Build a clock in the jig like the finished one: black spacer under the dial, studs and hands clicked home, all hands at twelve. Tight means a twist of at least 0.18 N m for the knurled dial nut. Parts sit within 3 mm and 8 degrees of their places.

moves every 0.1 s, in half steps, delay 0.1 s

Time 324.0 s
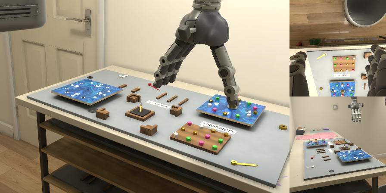C521 R535559425500600500421500561153t500408676i530590678m500590678r470590678e479409414

hold
R500504500
R500514500e500514500
R500526500e498528499
R500538500e500538500
R500548500e504544499
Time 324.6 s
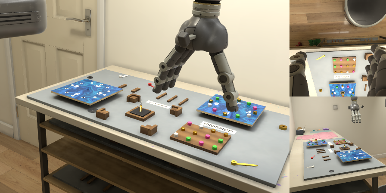C521 R535564425500600500421500561153t500408676i530590678m500590678r470590678e480413414

R500550500e506546500
R500544500e502542501
R498538499e497538501
R498538499e498538499
R500538500e500540500
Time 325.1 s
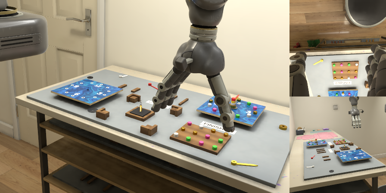C521 R535578425500600500421500561153t500408676i530590678m500590678r470590678e480427414

R500538500e500538500
R500538500e500538500
R500538500e500538500
R500538500e500540500
R500538500e498540499
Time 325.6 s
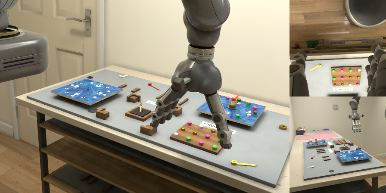C521 R535589425500600500421500561153t500408676i530590678m500590678r470590678e481438414

R500534500e496538501
R499526502e491532501
hold
R498502499
hold
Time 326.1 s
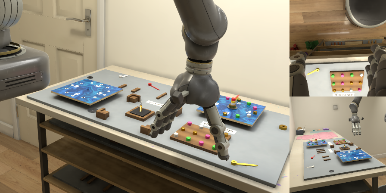C521 R535594425500600500421500561153t500408676i530590678m500590678r470590678e479444414

hold
hold
hold
Ri500504499r500504499
Ri500514494r500514494
Ri500522488r500522488
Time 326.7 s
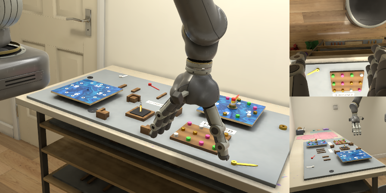C521 R535594425500600500421500561153t500408676i530595677m500590678r470595677e479444414

Ri500521488r500521488
Ri500516489r500516489
Ri500513490r500513490
Ri500509492r500509492
Ri500511491r500511491
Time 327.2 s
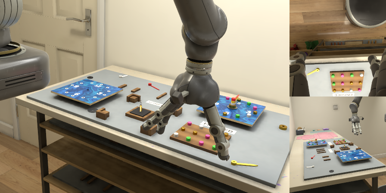C521 R535594425500600500421500561153t500407676i530618663m500590678r470618663e479444414

Rt500502500i500507494m500499500r500507494
R492500516500502500500t500510500m500490500
R482502538500504500500t500512500m500488500
R473502554500506500500t500511499m500489499
R467502565500508500500t500509499m500490499
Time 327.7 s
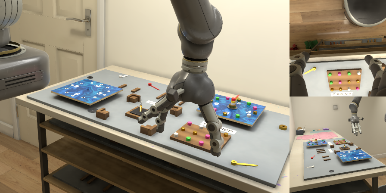C521 R533595430500600500422500563139t500417676i530625657m500579679r470625657e479444416

R463504570500510500500t500508500m500489500
R461504575500512500500t500507500m500488500
R462502580500512500500t500507500m500488500
R459502581500514500500t500507500m500488500
R460504579500514500500t500507500m500488500
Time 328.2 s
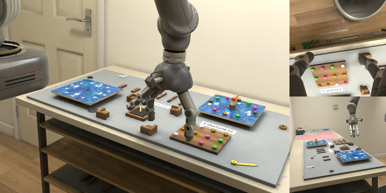C521 R522595451500600500429500571112t500428676i530625657m500563678r470625657e476441429

R458504578502514501500t500508500m500488500
R460502579502516501500t500509500m500488499
R460502579500516500500t500509499m500488493
R460504579500518500500t500509500m500488488
R460504579502518501500t500510500m500487484
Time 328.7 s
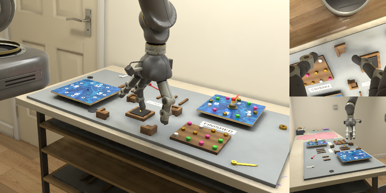C521 R510596473500600500442501581082t500439676i530625657m500544674r470625657e471441444

R460502579502518501500t500510500m500489488
R460502577500518500500t500510499m500490494
R460504579500518500500t500511492m500497498
R460504579502518501500t500512487m500496499
R460502579502520501500t500512483
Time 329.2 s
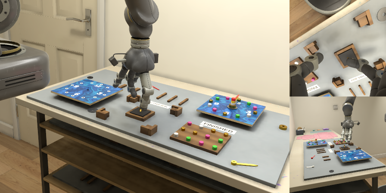C521 R498597497500600500459500591050t500456670i530625657m500529660r470625657e464443461

R460502579500520500500t500512488
R458504578500520500500t500509493
R460504579502520501500t500507498m500499500
R460502577502520501500t500497505i500499501m500494498r500499501
R460502577500518500500t500492505i500499500m500499500r500499500
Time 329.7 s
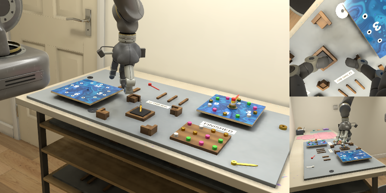C521 R488598517500600500477500597035t500469657i530625657m500527660r470625657e458445472

R460502579500518500500t500502500
R460504579500520500500i500501499r500501499e465520547
R460504577502520501500i500505496r500505496e463522544
R460502579502518501500i500505496r500505496
R460502579500518500500
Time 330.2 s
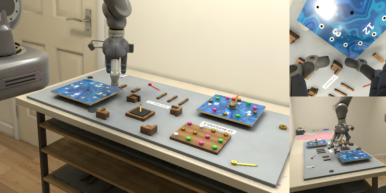C521 R476599539500600500496500600033t500470658i530624658m500526660r470624658e448451485

R460504579500518500500
R460504579503518499500
R460502577503518499500
R460502577500516500500
R460504579500516500500
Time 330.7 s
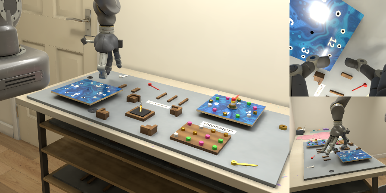C521 R464600563500600499515501599033t500470658i530624658m500526660r470624658e438461498

R460504579502516501500
R460502577502514501500
R460502577503514499500
R460504579503514499500
R460508577502512501500
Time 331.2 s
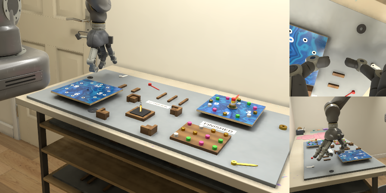C521 R452601586500600500530500596033t500470658i530623658m500526660r470623658e430475508

R463512576502510501500
R466520567500508500500
R472528556500506500500
R480536538503504499500
R491542520
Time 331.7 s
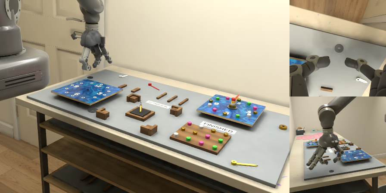C521 R443607602500600499537501593033t500470658i530623658m500526660r470623658e426494516

R497532508502502501500
hold
hold
hold
R498504499502518501500
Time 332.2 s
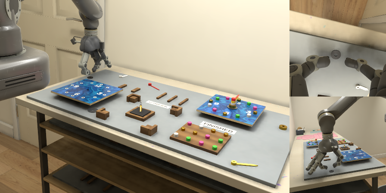C521 R443611603500600500538500593033t500470658i530623658m500526660r470623658e426497517

R497508497502536501500
R497516497500534500500
R497522497500526500500
R497524497500514500500
R501518498
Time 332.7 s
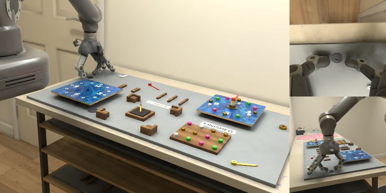C521 R442616603500600500560500580033t500470658i530623658m500526660r470623658e424499518

R500510500
R502504501
hold
Rm500501501
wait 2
Rt500508500m500492501
Rt500512500m500489500
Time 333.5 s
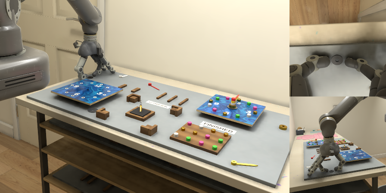C521 R442617603500600500560500580031t500471658i530623658m500526660r470623658e424500518

Rm500489500
Rt500500499i500501499m500499499r500501499
Rt500499499i500498502m500497498r500498502
Rt500499498i500495504r500495504
R501500498t500501500i500494505m500496499r500494505
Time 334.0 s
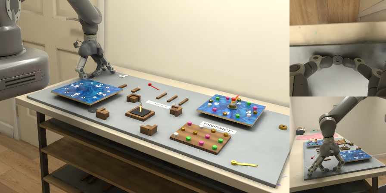C521 R442617603500600500560500580020t500477657i530622659m500520659r470622659e424500518

R499492497i500494505r500494505
R499484497t500502499i500496503m500497499r500496503
R501478498t500503499r500498502
R508468488i500499501m500497499
R519460469500502500500i500498502r500499501
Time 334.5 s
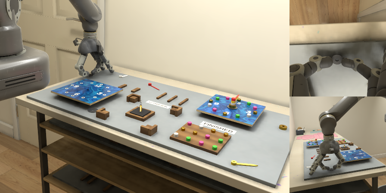C521 R442613602500600500560500580019t500477658i530614666m500518659r470615665e424498517

R534458444500510500500i500497502
R550456424498522499500i500499500m500496499
R556464412498532499500
R558478406500538500500
R562490403497542501500
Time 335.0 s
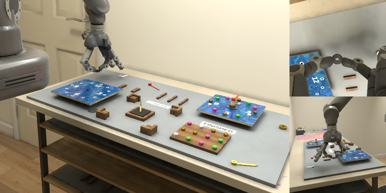C521 R454603584500600501574499567018t500477658i530608670m500518660r470614666e426476510

R563494404497546501500e510454472
R562496403498550499500
R560496402498552499500
R562496403500554500500
R563496404500554500500
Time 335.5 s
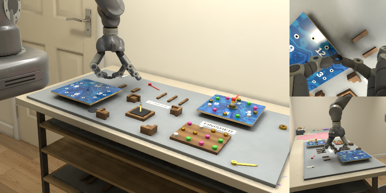C521 R473601554500600501598499520018t500477658i530608670m500518660r470614666e431460499

R562496403497554501500
R560496402497552501500
R562498403498550499500
R562496403500546500500
R561496405500542500500
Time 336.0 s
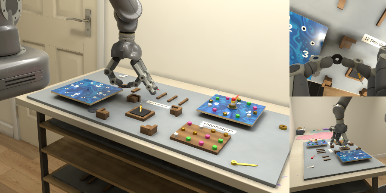C521 R489600529500600500597500475018t500477658i530608670m500518660r470614666e437455493

R561496405498538499500
R553498415498530499500
R543498432498520499500
R528500457498512499500
R510506482
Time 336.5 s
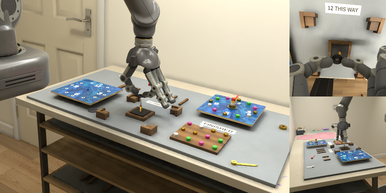C521 R504599507500600500585500448018t500477658i530608670m500518660r470614666e447452486

R501508498500500500500
hold
hold
hold
R498510499
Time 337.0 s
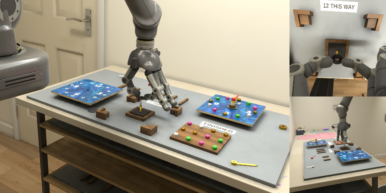C521 R504600506500600500585500447018t500477658i530608670m500518660r470614666e448452486

R499518497
R499522497
R498524499
R500524500
R500522500
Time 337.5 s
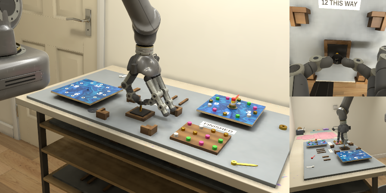C521 R504606505500600500585500447018t500477658i530608670m500518660r470614666e450455488

R498524499
R500524500
R502520501
R500516500
hold
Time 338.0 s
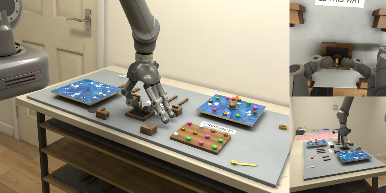C521 R504612505500600500585500447018t500477658i530608670m500518660r470614666e454459490

R500502500
hold
hold
Rt500502499i500505497
Rt500501500i500502499m500499500
Rt500499500i500499500m500501500
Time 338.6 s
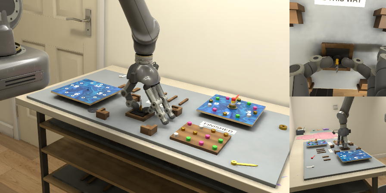C521 R504613505500600500585500447018t500477658i530608670m500518660r470614666e454459490

Rt500498500i500498501m500502500
Rt500496500i500499501m500504500
Rt500495500i500507496m500507500r500504497
Rt500497500i500511492r500507494
hold
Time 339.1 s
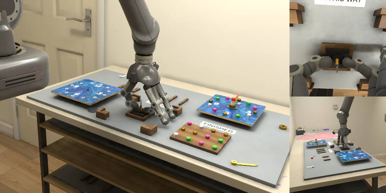C521 R504613505500600500585500447025t500474658i530610669m500522660r470614666e454459490

Ri500510492r500505496
Ri500508493r500505496
R500498500i500505496
R500484500i500505496r500505495
R500468500r500504496
